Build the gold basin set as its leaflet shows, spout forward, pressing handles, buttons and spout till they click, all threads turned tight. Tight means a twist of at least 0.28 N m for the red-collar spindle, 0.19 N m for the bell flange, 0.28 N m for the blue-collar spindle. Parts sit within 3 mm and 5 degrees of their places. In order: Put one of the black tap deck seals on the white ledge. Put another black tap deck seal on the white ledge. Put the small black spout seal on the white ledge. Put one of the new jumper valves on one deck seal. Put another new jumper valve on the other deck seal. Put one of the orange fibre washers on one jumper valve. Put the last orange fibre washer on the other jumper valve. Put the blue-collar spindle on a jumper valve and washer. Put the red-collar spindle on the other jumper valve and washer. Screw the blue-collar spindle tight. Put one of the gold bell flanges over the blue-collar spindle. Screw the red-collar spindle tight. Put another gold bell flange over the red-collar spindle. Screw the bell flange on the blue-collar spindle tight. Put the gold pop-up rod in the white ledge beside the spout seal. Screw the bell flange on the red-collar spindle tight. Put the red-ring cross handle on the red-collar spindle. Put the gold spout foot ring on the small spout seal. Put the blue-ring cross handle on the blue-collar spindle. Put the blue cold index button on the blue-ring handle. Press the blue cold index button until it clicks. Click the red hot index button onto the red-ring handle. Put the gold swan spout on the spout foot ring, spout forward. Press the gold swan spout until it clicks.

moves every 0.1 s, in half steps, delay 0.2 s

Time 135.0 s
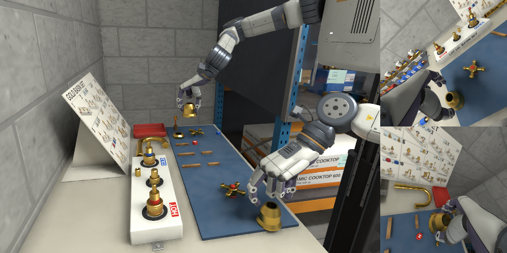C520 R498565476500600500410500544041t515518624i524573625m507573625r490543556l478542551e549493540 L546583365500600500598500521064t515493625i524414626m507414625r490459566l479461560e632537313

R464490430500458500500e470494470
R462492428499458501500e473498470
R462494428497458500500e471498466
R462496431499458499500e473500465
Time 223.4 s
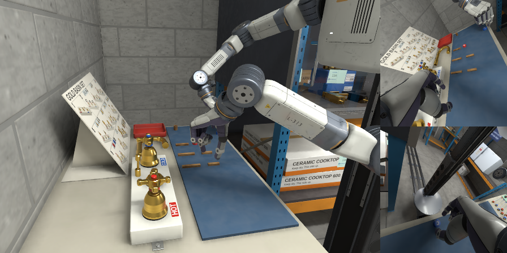C520 R532592501500600500584500445022t515521624i515572625m506543575r490540566l479540559e562497549 L514571398500600500567500426022t515479625i515427625m506457574r490460566l479461560e601553364

R500520500
R500522500
R500518500t500505500i500496500
R500512500
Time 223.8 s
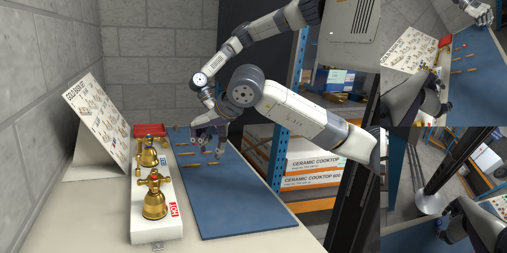C520 R532595502500600500584500445022t515521624i515572625m506543575r490540566l479540559e561498548 L514571398500600500567500426022t515479625i515427625m506457574r490460566l479461560e601553364

R500508500t500505500i500496500
Rt500504500i500496500
Rt500504500i500496500
Rt500504500i500495500
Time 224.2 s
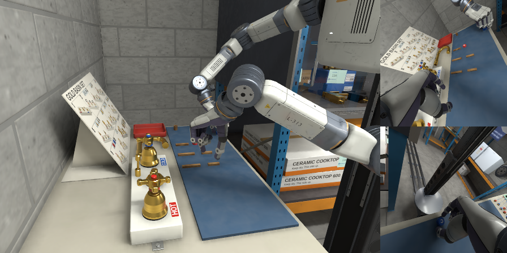C520 R532597501500600500584500445016t515525624i515569625m506543574r490540566l479540559e561499547 L513571398500600500567500426022t515479625i515427625m506457574r490460566l479461560e601553364

Rt500505500i500495500
Rt500506500i500495500
Rt500507500i500494500
Rt500509499i501493499
Rt500510499i501492499
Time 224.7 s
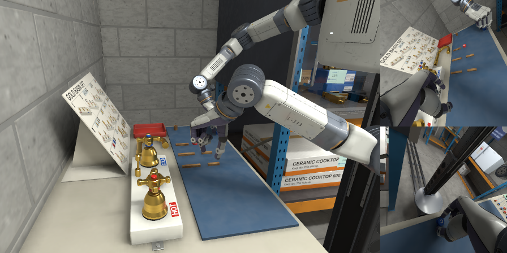C520 R532597501500600500584500445012t515527626i515564626m506543574r490540566l479540559e561499547 L514571398500600500567500426022t515479625i515427625m506457574r490460566l479461560e601553364

Rt500504499i501495499
Rt500510497i501489497m500500499r500500499l500500499
Rt501517494i502483494m500500497r500500497l500500497
R497488500500504500500t502520493i503479492
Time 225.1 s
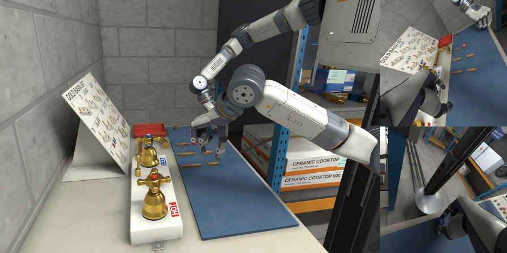C520 R532597501500600500584500445008t515530625i516563627m506543574r490540566l479540559e561499547 L514571398500600500567500426022t515479625i515427625m506457574r490460566l479461560e601553364

R493460496501510501500m500500497r500500497e506472514
R483434482500518500500m500500497r500500497l501501498
R470426462500528500500m500500497l501501498
R459432444500534500500m500500497r500500497l501501498
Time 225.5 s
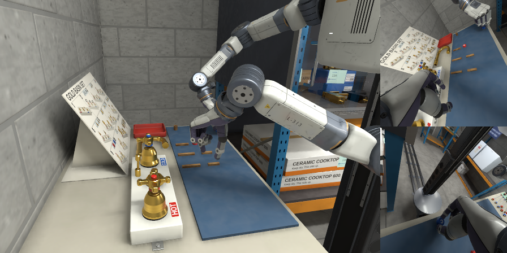C520 R531591500500600500580500440006t515532625i515561626m506544571r490540562l479540556e562495549 L513572398500600500567500426022t515479625i515427625m506457574r490460566l479461560e601553364

R447442431500538500500
R442454427500538500500m500500497r500501497l500500498
R439460424500540500500
R439464424500540500500m500500497r500501498l500500498
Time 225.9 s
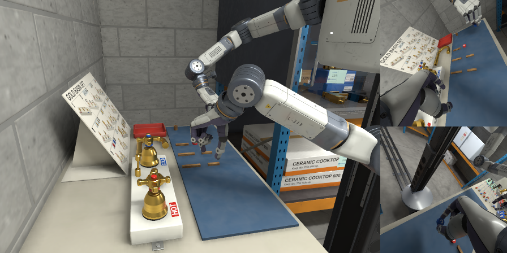C520 R523580490500600500566500425006t515532625i515561626m506544568r490540560l479541554e560494549 L514571398500600500567500426022t515479625i515427625m506457574r490460566l479461560e601553364

R438468423499542501500e466500475
R439472424499542501500m500500497r500501499l500501499
R439474421499544501500
R438476420500544500500
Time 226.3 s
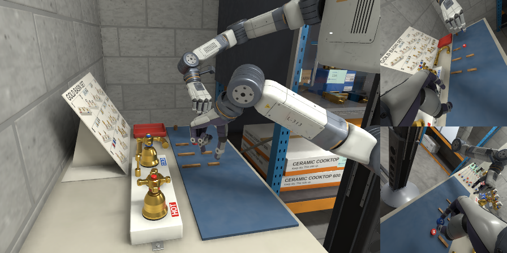C520 R511573474500600500542500409006t515532625i515561626m506544565r490541557l479541552e554494544 L514572398500600500567500426022t515479625i515427625m506457574r490460566l479461560e601553364

R435478420500544500500m500501499r499501499l500500499
R435480420499542501500
R438482420499542501500
R438484420499542501500e458496451
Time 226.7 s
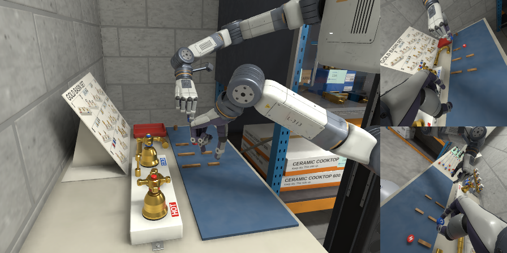C520 R499568459501600500514500401007t515532625i515561626m506544563r490542556l478542551e547495538 L513571398500600500567500426022t515479625i515427625m506457574r490460566l479461560e601553364

R436484419500544500500e455490446
R438486420500542500500e454492440
R438488420500540500500e457494437
R438492420500540503500e456496429
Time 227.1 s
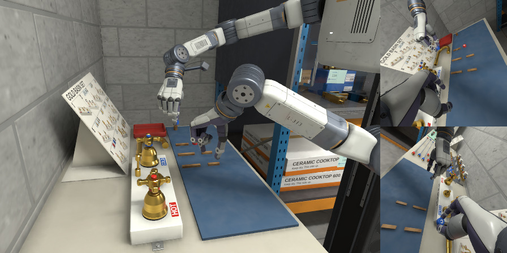C520 R486565442500600500485500401007t515532625i515561626m506545562r490542556l478541551e539495528 L513571398500600500567500426022t515479625i515427625m506457574r490460566l479461560e601553364

R436494419500540503500e459494423
R442498427499538501500e463496424
R451502438500536500500e472494435
R467504459500528500500
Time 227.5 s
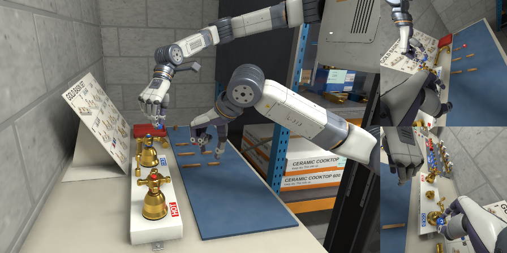C520 R474564426500600500459500409007t515532625i515561626m506545562r490542556l478541551e531494514 L513571398500600500567500426022t515479625i515427625m506457574r490460566l479461560e601553364

R485502481
hold
R500500503500502503500
hold
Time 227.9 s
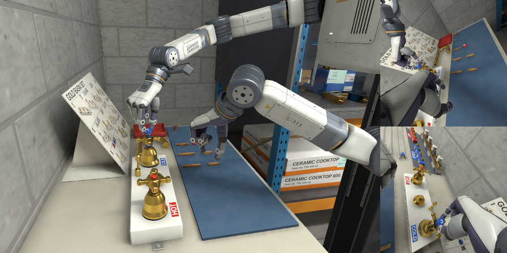C520 R468564419500600500446500416007t515532625i515561626m506545562r490542556l478541551e527493504 L513572398500600500567500426022t515479625i515427625m506457574r490460566l479461560e601554364

R500500500500500500500
hold
hold
R500504503495500503500
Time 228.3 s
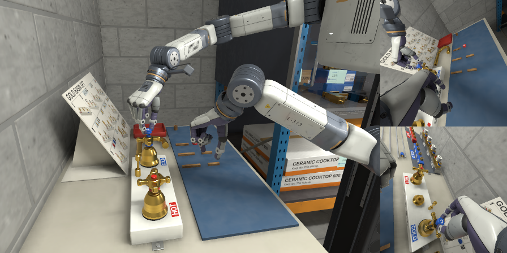C520 R468564419500600500445500416007t515532625i515561626m506545562r490542556l478541551e527493504 L514571398500600500567500426022t515479625i515427625m506457574r490460566l479461560e601554364

R502506504491500508500
R502512504492500506500
R503514500495500503500
R500514500
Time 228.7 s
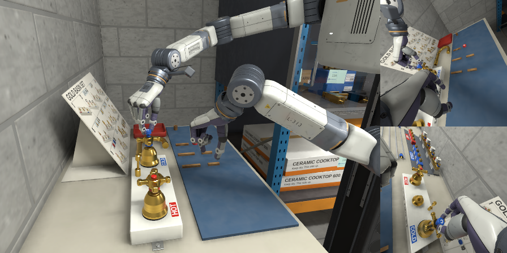C520 R468565419497600496445495416007t515532625i515561626m506545562r490542556l478541551e528494506 L513571398500600500567500426022t515479625i515427625m506457574r490460566l479461560e601554364

R499510499
hold
R500506500
hold
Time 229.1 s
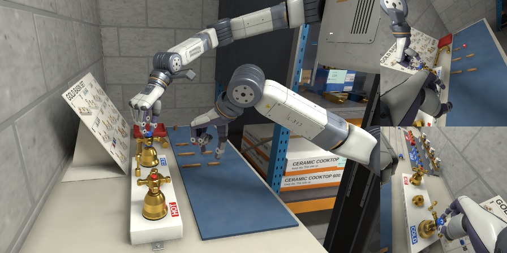C520 R468566419496600494445493417007t515531625i515561626m506545562r490542556l478541551e528496506 L514571398500600500567500426022t515479625i515427625m506457574r490460566l479461560e601554364

hold
hold
Rt502510497i502490497
R497502500t500499500i500499500
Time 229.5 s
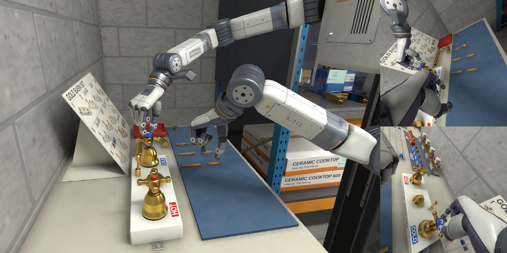C520 R469567419496600494445493417007t515531625i515561626m506545562r490542556l478541551e528496506 L514571398500600500567500426022t515479625i515427625m506457574r490460566l479461560e601554364

Rt500498500i500502500
R499500499t500496500i500504500
R500494500
R500486500i499503500
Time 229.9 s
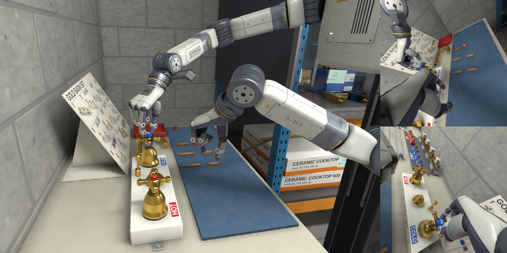C520 R468567419496600494445493417010t515529625i515563626m506545562r490542556l478541551e528496506 L514571398500600500567500426022t515479625i515427625m506457574r490460566l479461560e601554364

R500482500t500501500m500500502r500498503l500499501
R500480500m500499507r500498506l501498505
Rm500499505r500500505l501499504
Ri500499500m500498506r500500503l500500504
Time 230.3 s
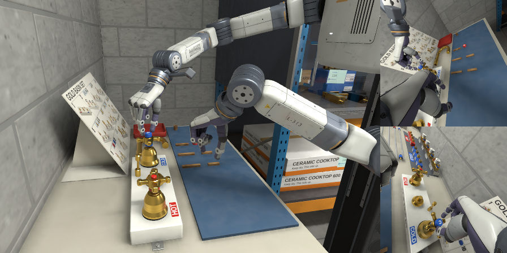C520 R468565419496600494445493417014t515527625i515566626m506545563r490541558l478541551e528495507 L513571398500600500567500426022t515479625i515427625m506457574r490460566l479461560e601554364

R500500500m500498504r500500502l500499504
Rt500506500i501492500m500500506r500499505l501499504
Rl501499503
Rt500506499i501492499
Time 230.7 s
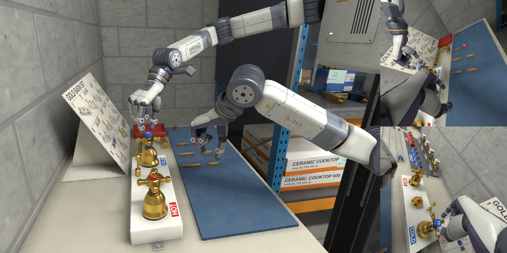C520 R468563419496600494445493417011t515528625i515566626m507542571r490540563l478539557e528495507 L513571398500600500567500426022t515479625i515427625m506457574r490460566l479461560e601554364

Rt500506499i501492499
Rt500505500
Ri501495500
Rt500503500i501496500
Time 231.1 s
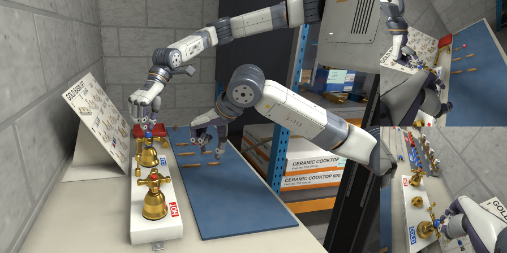C520 R468563419496600494445493417000t515536624i516556625m507543574r490540566l479539559e528495507 L513571398500600500567500426022t515479625i515427625m506457574r490460566l479461560e601554364

R501500499t500505500i500497500
Rt500504500
Rt500506498i501494498m500500499r500500499
Rt500506498i501493498m500500497r500500497l501501498
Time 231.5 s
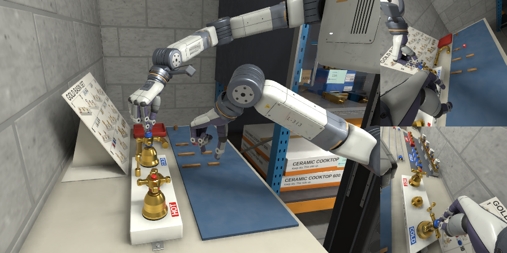C520 R468563419496600494445493417000t515539625i517552626m507543574r490540566l479539559e528495507 L513571398500600500567500426022t515479625i515427625m506457574r490460566l479461560e601554364

Ri501494498l501500497
Rm500500497r500500497
R500502500m500500497r500501497l500500498
R500504500
R500510500t501504498i501495498m500501498l500501499
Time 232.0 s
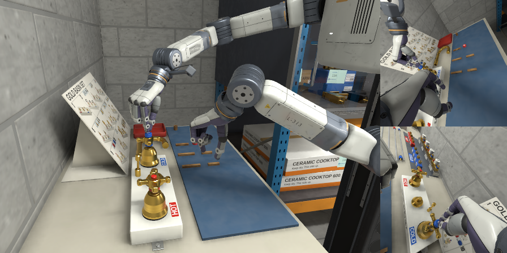C520 R468563419496600494445493417000t515540625i517551626m507543571r490540563l479539557e528495507 L513571398500600500567500426022t515479625i515427625m506457574r490460566l479461560e601554364

R500516500r500501499l500501499
R501528501t501507498i502493498
R500540500t501513495i502487495m500500499r500501499
R500552500t502518493i503483493m500500498r500501498l500501498
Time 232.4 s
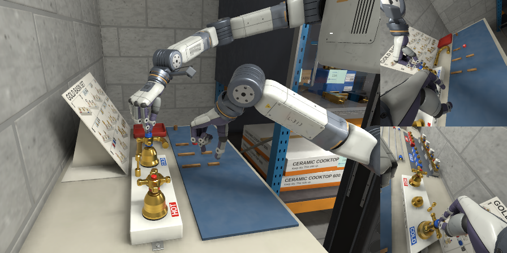C520 R469564419496600494445493417000t515540624i517551625m507544568r490541561l478540555e528495507 L514571398500600500567500426022t515479625i515427625m506457574r490460566l479461560e601554364

R500562500m500500497r500501497
R497566500m500500497l500501498e502520489
R496558499i504482492m500500497r500501497l500501498
R494540497t503516495m500501498
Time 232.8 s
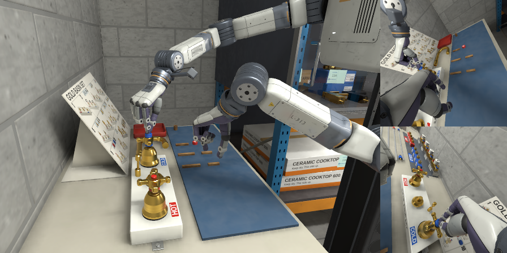C520 R469565420495600493445491417000t514542623i517551625m507544566r490542559l478541553e528497506 L515571399499600500567500426022t515479625i515427625m506457574r490460566l479461560e601553364

R494524497
R496506499m500501499
R497496500i503483493l501500499
R497492500
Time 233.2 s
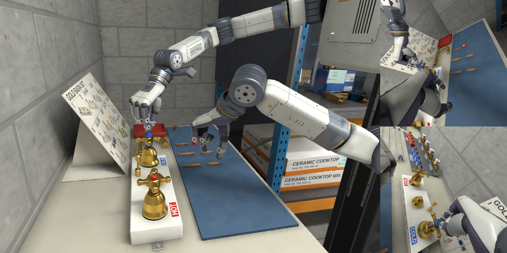C520 R469564419496600494445493417000t514541624i517550625m507545563r490543556l478542551e528495506 L514571398500600500567500426022t515479625i515427625m506457574r490460566l479461560e601554364

R500490500
Rt501507498i500494498m500499501l500499501
Rt501504499i499498499m500499504r500499503l500498503
Ri500499500m500499506r500498505l501498505
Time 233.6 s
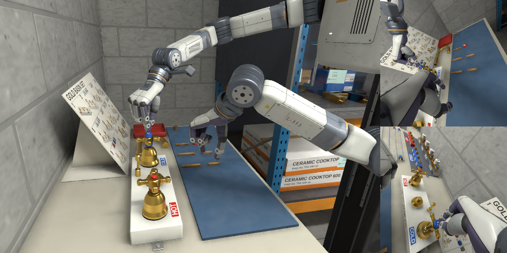C520 R468563419497600494445493417000t514541624i518549625m507545563r490543556l478542551e528494507 L513571398500600500567500426022t515479625i515427625m506457574r490460566l479461560e601554364

Rt501503499i501500500m500499506r500498505
Rt501503499m500499505r500499505l501499504
Rt501504498i500498499
Rt501505498
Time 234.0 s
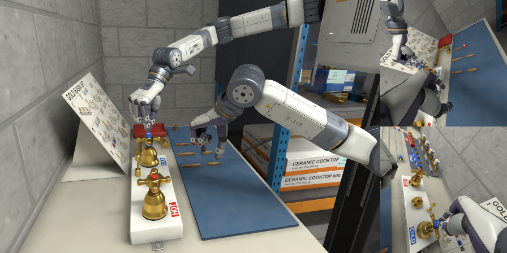C520 R468563419496600494445493417000t514540625i517551625m507544569r490541561l479540556e528494507 L513571398500600500567500426022t515479625i515427625m506457574r490460566l479461560e601553364

Rt501504499i500499500
R500500500m500500501
hold
R499498501t501506498i501497499m500501500r500500499
